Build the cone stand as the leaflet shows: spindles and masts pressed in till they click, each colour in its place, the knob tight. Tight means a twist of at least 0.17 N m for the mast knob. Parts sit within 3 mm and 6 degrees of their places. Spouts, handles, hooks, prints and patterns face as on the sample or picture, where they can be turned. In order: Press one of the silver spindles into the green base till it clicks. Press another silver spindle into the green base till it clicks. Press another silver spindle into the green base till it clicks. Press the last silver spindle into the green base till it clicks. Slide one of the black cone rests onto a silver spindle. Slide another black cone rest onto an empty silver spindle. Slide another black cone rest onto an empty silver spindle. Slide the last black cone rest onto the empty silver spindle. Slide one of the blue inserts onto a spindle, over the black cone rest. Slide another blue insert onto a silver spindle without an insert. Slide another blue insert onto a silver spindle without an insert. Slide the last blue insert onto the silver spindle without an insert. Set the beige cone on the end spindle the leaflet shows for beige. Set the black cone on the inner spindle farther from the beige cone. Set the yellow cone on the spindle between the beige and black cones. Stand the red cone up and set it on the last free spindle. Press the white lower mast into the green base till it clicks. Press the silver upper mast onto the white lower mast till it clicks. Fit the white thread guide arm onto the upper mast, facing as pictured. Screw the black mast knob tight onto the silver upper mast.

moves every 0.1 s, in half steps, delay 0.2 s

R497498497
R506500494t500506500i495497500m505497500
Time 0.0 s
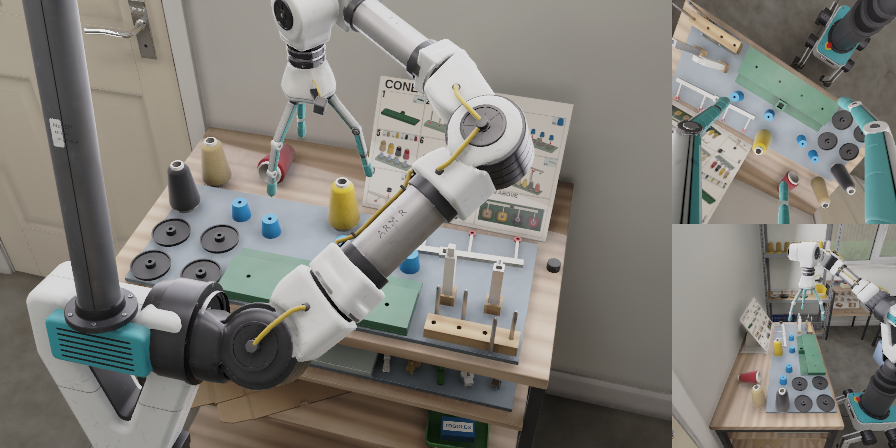C542 R483704514500600500404500526175t500404700i583548700m417548700e543648450

R520502486t500512500i490494500m510494500
R544506473500494500500t500512500i490494500m510494500
R568512460500484500500t500511500i491495500m509495500
R591516449500476500500t500511500i490495500m510495500
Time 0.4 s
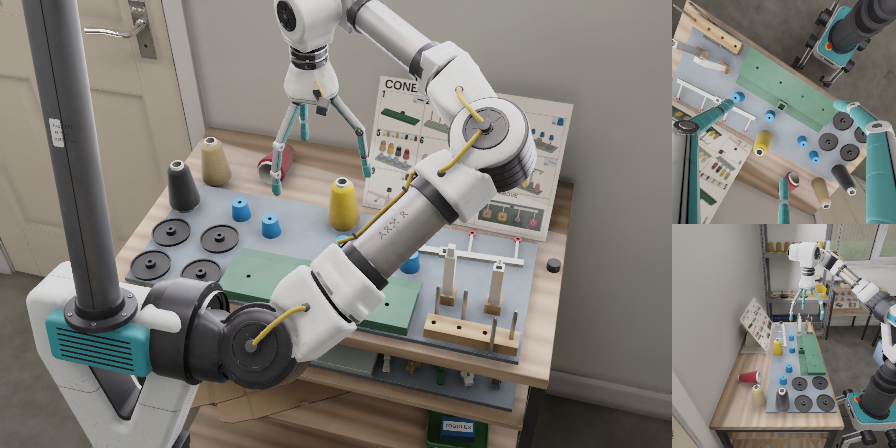C542 R486705512499600500403500526157t500415700i574542700m426542700e545649447

R605522441500472500500t500511500i490495500m510495500
R613524435501470499500t500511500i491495500m509495500e561560402
R617524431500470497500t500511500i491494500m509494500
R619524432500470497500t500511500i491494500m509494500
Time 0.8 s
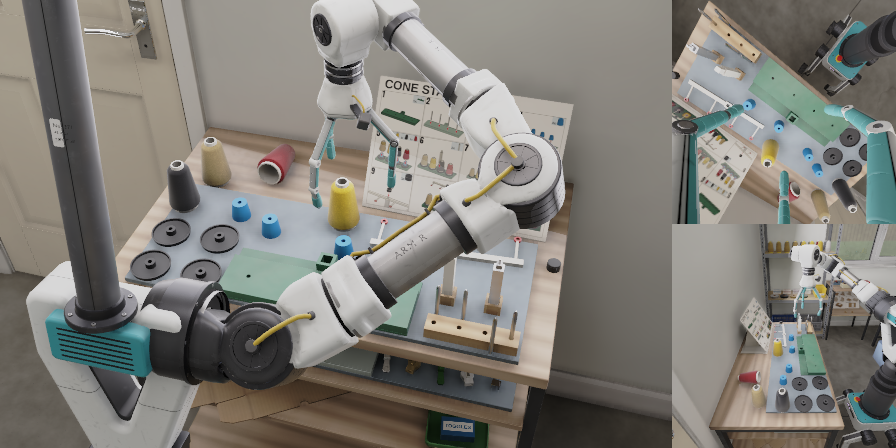C542 R502708504499600500401499512130t500429700i562536700m438536700e554657435

R619526432499470499500t500511500i490494500m510494500
R619526432499472499500t500511500i490494500m510494500
R619526432499472499500t500511500i490494500m510494500
R617532434499470499500t500511500i490494500m510494500
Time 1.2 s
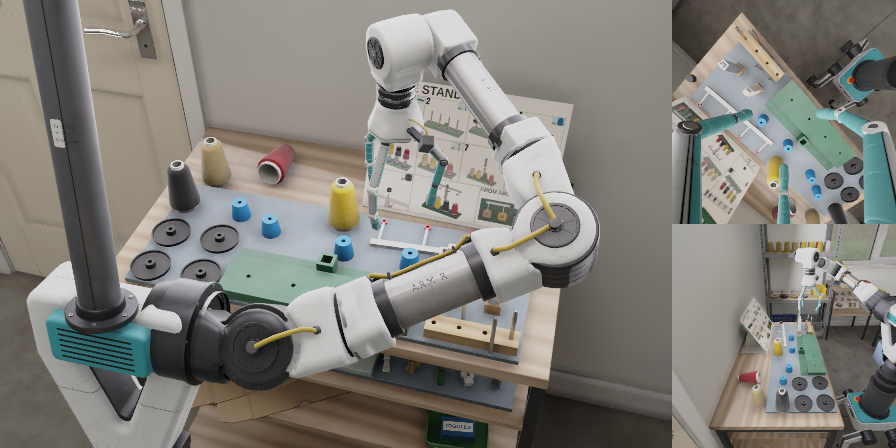C542 R522713493499600500400499495101t500444700i550529700m450529700e562668419

R616540435499468499500t500512500i490494500m510494500
R600562442499472499500t500512500i490494500m510494500
R581584453500480497500t500512500i489494500m511494500
R552604468t500512500i489494500m511494500
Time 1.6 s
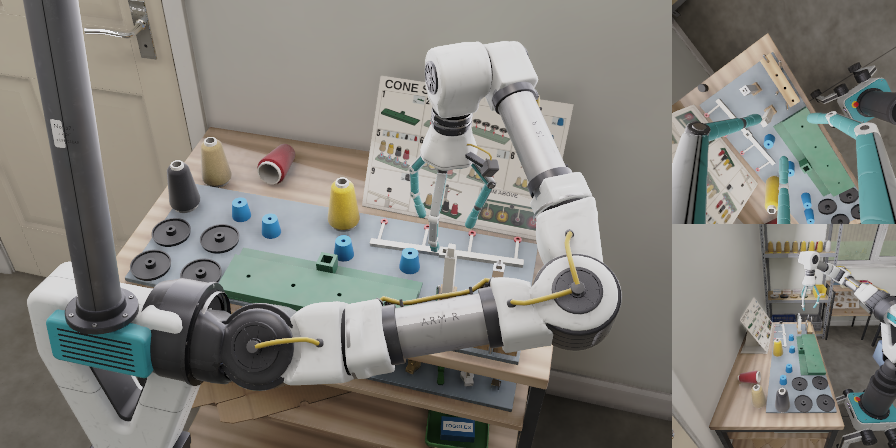C542 R541719483499600500402499479072t500459700i537521700m463521700e565680404

R527614482t500513500i489494500m511494500
R508602492t500513500i489494500m511494500
R500582497t500506500i490494500m510494500
R497552500t500505500i495497500m505497500
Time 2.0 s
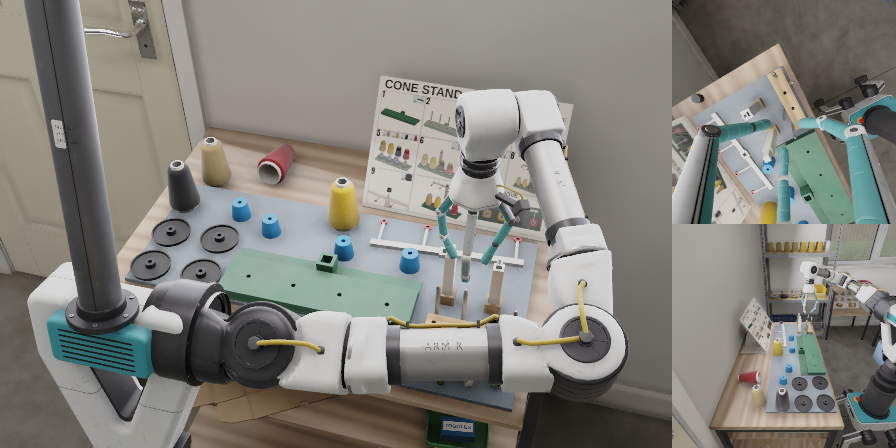C542 R548736479500600500403500474040t500476700i524513700m476514700e565689396

Rt500505499i496498499m504498499
Rt500512497i489494496m511494496
Rt500499500i499500500m501500500
Rt500496501i502501501m498501501
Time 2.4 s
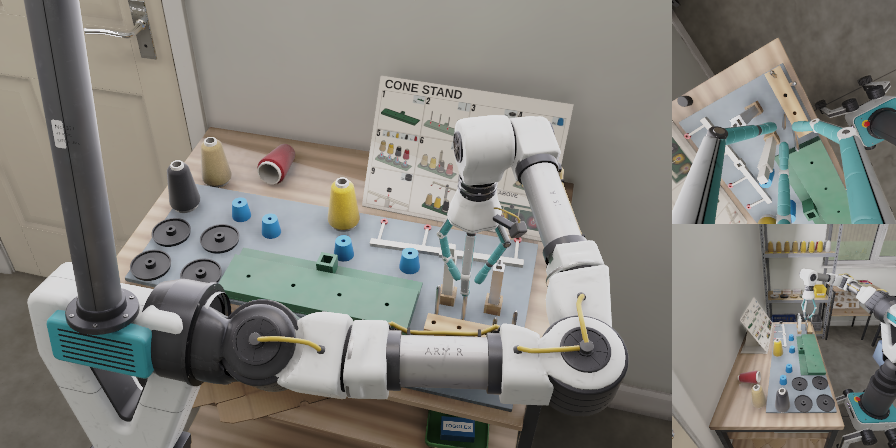C542 R548743479500600500403500474021t500484699i515509699m485509699e565691394

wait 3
R496496499
R494494497
hold
hold
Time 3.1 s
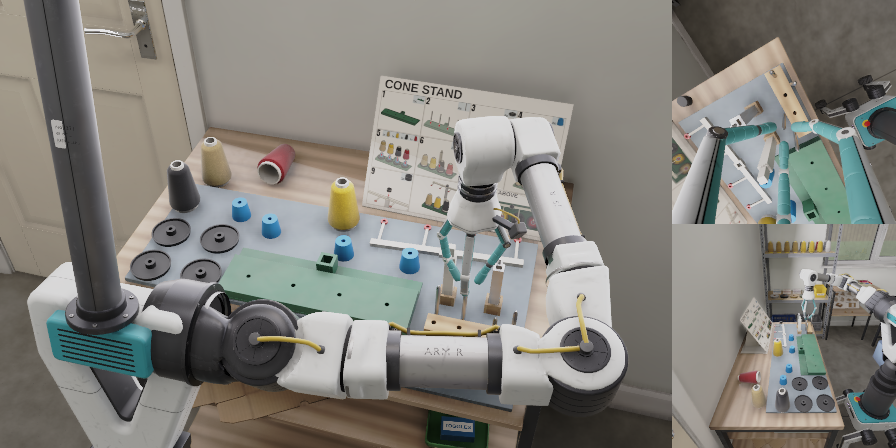C542 R548743479500600500403500474026t500481700i517510699m483510699e565691394

hold
hold
R499514499t500505500i496498500m504498500
R500530500
R500546500t500505500i496498500m504497500
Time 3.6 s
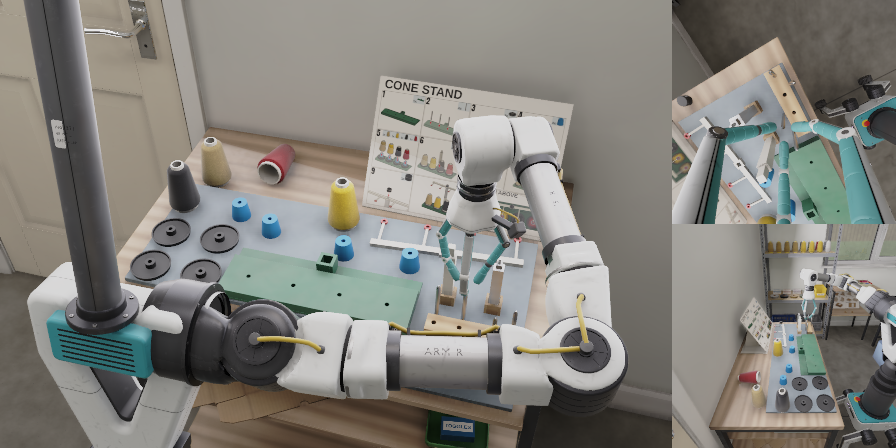C542 R547743479500600500403500474026t500481700i517510699m483510699e565691394

R499546499t500505500i496497500m504497500
R496534499t500505500i496498500m504498500
R496516499500500500500t500505500i496498500m504498500
Rt500505500i496498500m504498500
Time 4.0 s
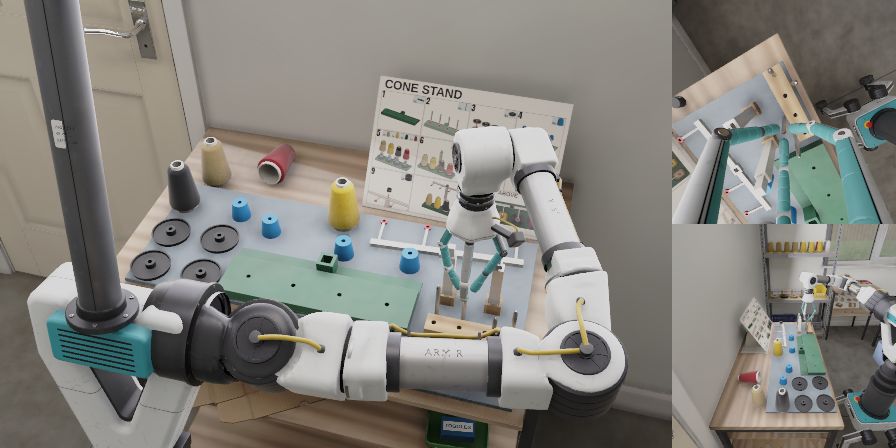C542 R548750479500600500403500474013t500488700i511506699m489506699e565692393

Rt500505500i496497500m504498500
Rt500501500i496497500m501500500
Rt500504498i495497498m505497498
Rt500507497i491495496m510494496
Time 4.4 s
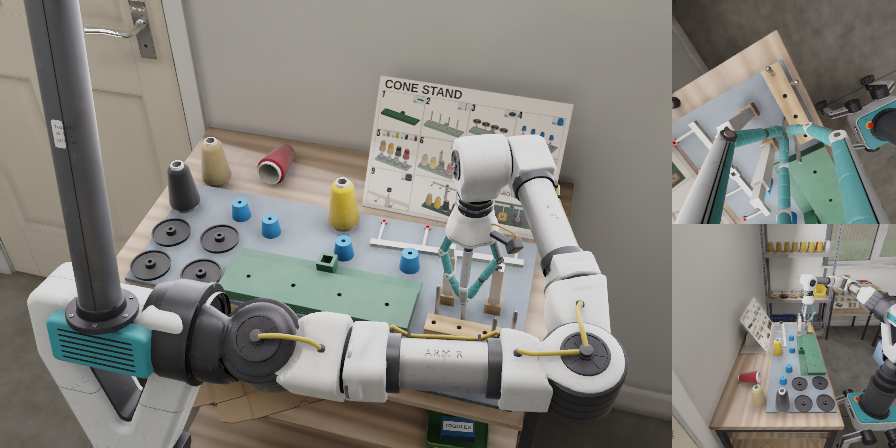C542 R547751479500600500403500474005t500493700i508505700m492505700e565692393

R499496499
R499480499
R499460499m509495496
R497426500
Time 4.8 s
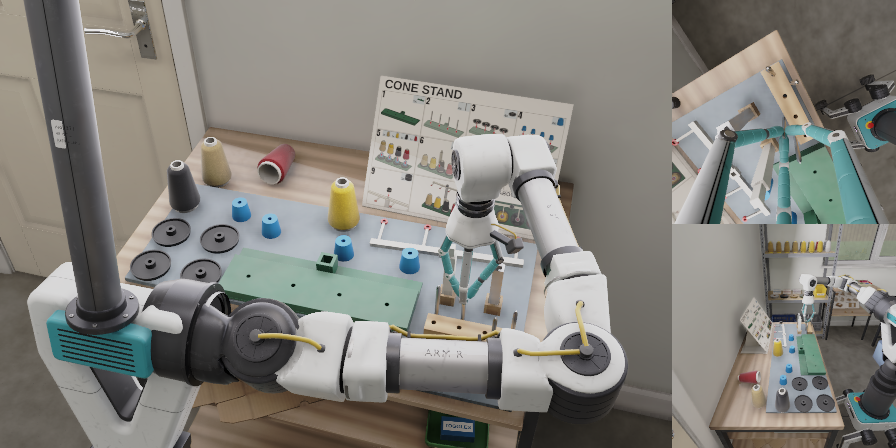C542 R547751479500600500403500474003t500493699i507504700m492505700e565692393

R496398499
R494374500
R484366501
R453386510
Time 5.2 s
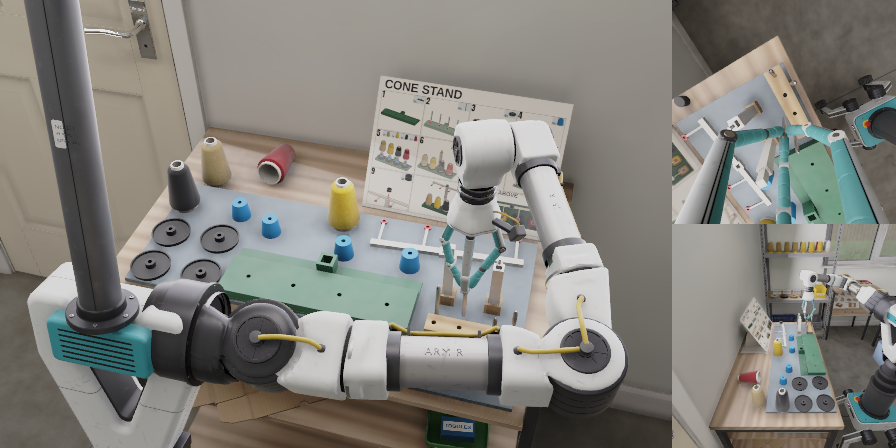C542 R547740479500600500403500474003t500493699i507504700m493504699e565689396

R418418520
R385462527e493442552
R370496531e493442555
R367528531e491448554
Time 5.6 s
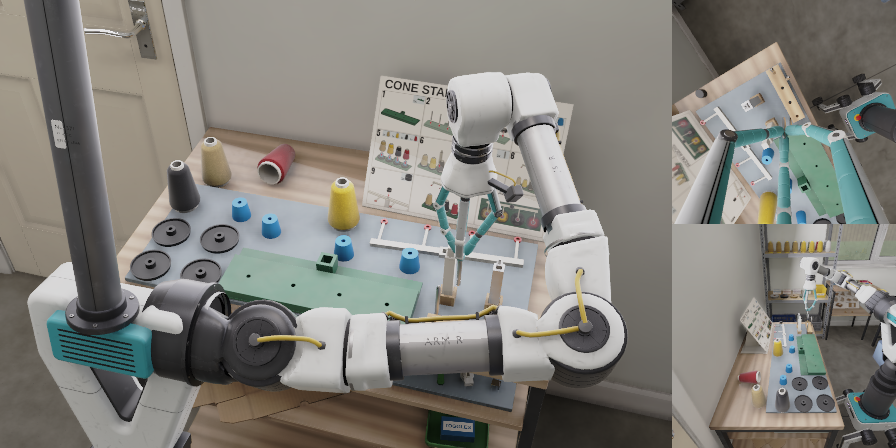C542 R540723481500600500403500474003t500493699i507504700m493504699e565682404

R376554528
R402580524
R434594516
R463588506
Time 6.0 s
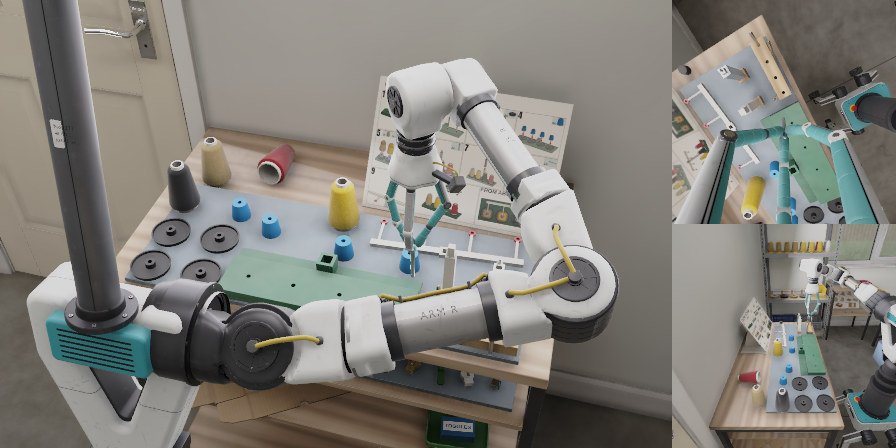C542 R520728487501600500403501474003t500493699i507504700m493504699e564675414

R483570500
R493542499
hold
hold
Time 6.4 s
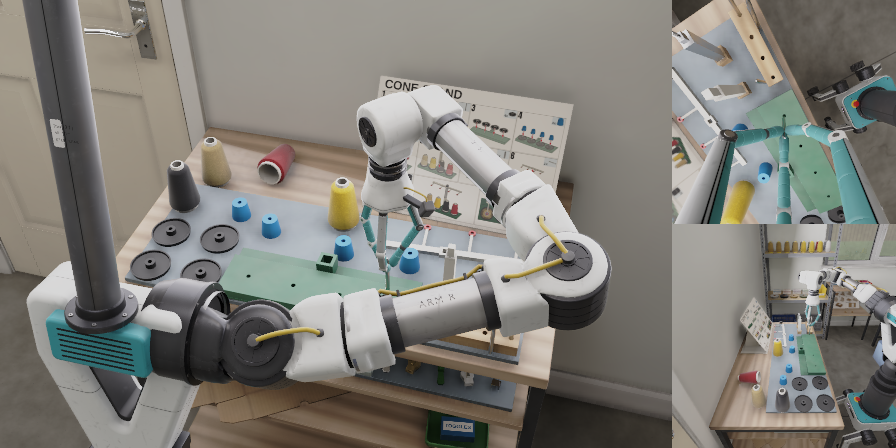C542 R514742488500600499403500474003t500493699i507504700m493504699e564678416

hold
hold
R499504499500500503500
R500510500499500504500
R500516500i491496496m508494497
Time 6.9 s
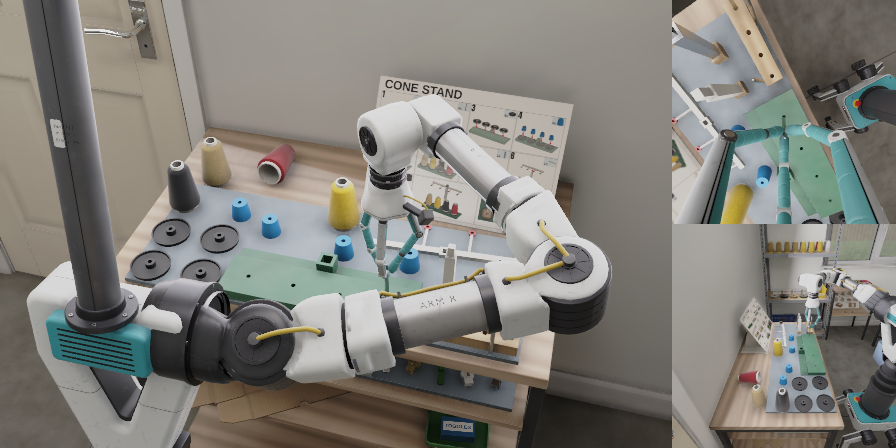C542 R514744488500600500403500474003t500493699i507504700m493504699e564678416

R500518500497500503500
R500520500
R499520499
hold
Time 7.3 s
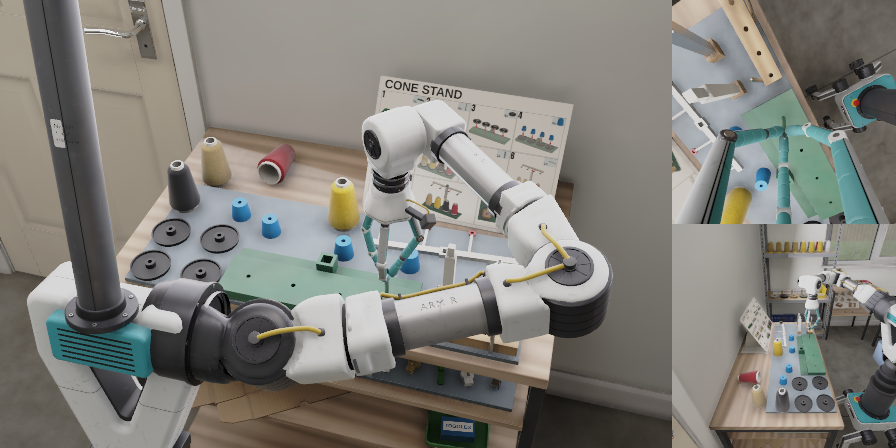C542 R514747488498600498403497474003t500493699i507505699m492504700e565679416

Rt500506498m509496496
hold
hold
R497500500
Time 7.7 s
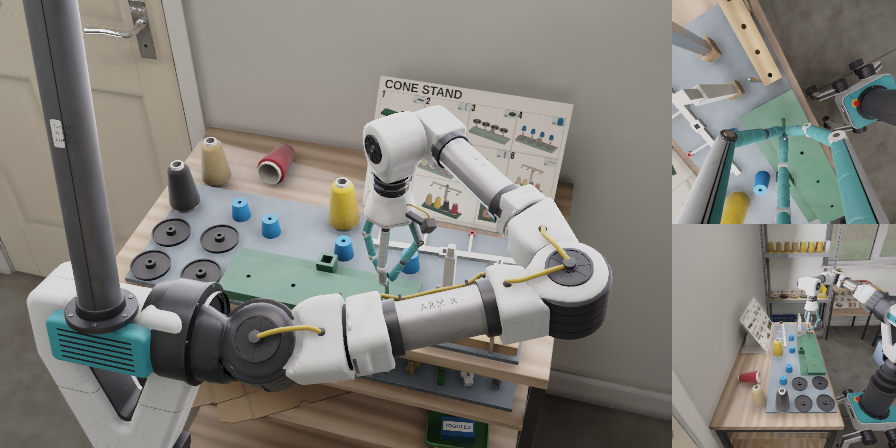C542 R514749488498600498403497475003t500493699i507505699m492504699e565680416

hold
Rt500503499i496497498m505498498
R499500499t500499500i500500501m500500501
Ri501500500m499500500
R499496499t500498500i501501500m499501500
R496482499501500499500t500498500i502501499m498501499
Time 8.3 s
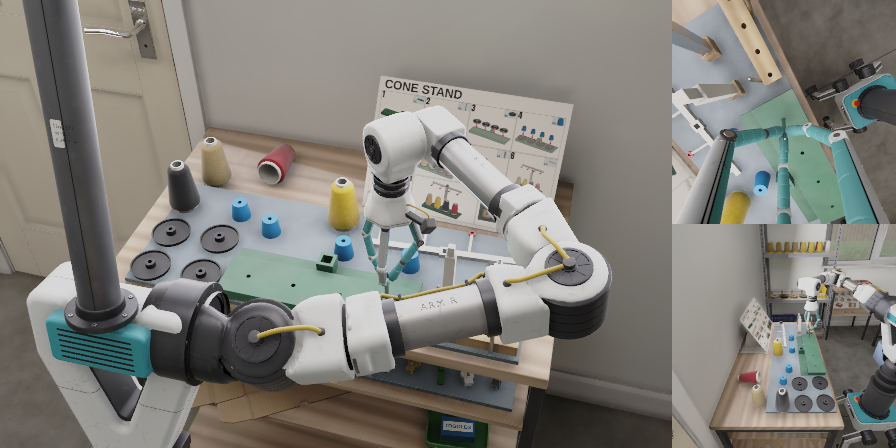C542 R514749488498600498403497475006t500492699i508505700m491504700e565680416

R493460496504500496500t500497500i502502500m498502500
R493452496t500496500i503502500m497502500
R493462496i502501500m499501500
Rt500498500i502500500e499490493
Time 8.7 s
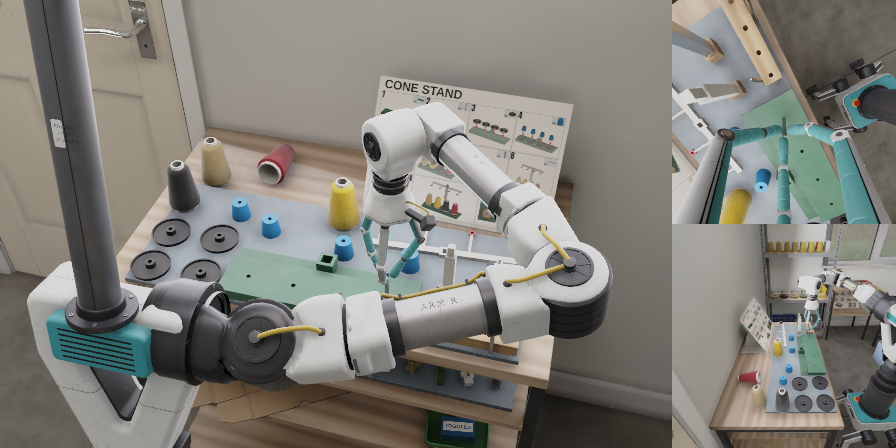C542 R514745488499600500403499474012t500489699i510507699m488506699e564679416

Rt500499500
hold
hold
hold
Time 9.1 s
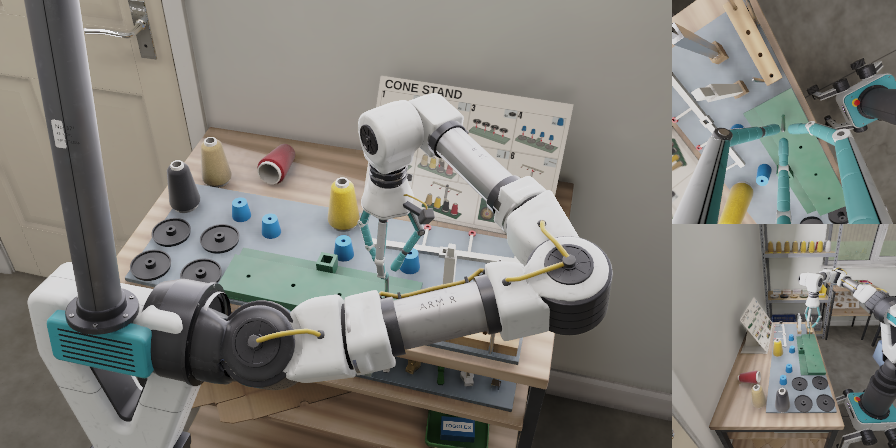C542 R513743488499600500403499475015t500486699i512507699m488506699e564677415

R497500500500500497500t500502500i498499500m502499500
R497502500t500505500i496498500m504498500
R497504500
R497504500t500505500i496498500m504498500
R499510499t500505500i496497500m504498500
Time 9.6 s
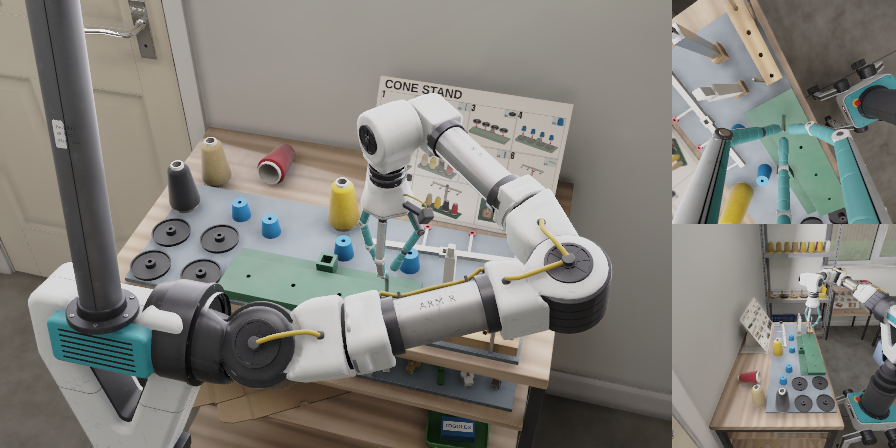C542 R513743488500600500403500474008t500490699i509506699m490505699e564677416

R500514497t500505500m504498500
R500520497t500504500i496497500m504498500
R501522496t500501499i499499499m501499499
R500526497t500512495i484491493m516491493
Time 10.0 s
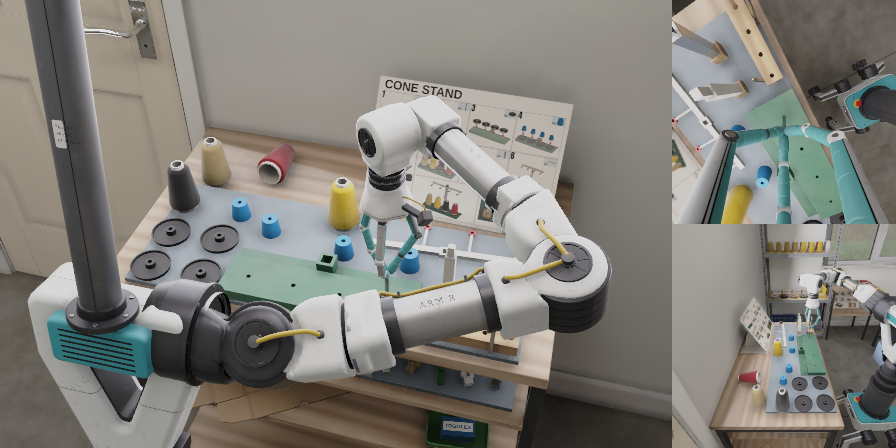C542 R514745488501600500403501474000t500495700i505503699m494503699e564678416

R500528497t500523488i470483483m530483483
R499522499t500531484i462478476m539478476
hold
R501520499t500528486
